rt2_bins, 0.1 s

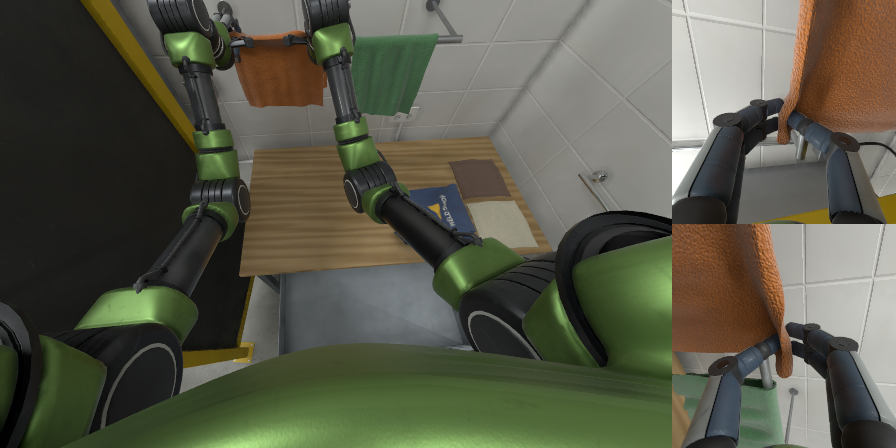R 849 -52 1454, 98 5 -19, 19 -1 98, 2, tips 0 -9 143, 12 10 146, -12 10 145. L 860 161 1454, 97 -16 -19, -19 1 -98, 0, tips 0 9 143, 12 -8 146, -12 -8 146. Base. Head -8 62. Camera 101 -8 1749, 46 -6 -89, -14 -99 0

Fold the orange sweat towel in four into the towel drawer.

0 128 128 128 128 128 128 255 128 128 128 128 128 128 128 128 128 128 128 128 128 128 128 255 128 128 128 128 128 128 128 128 128 128 128 128 128 128
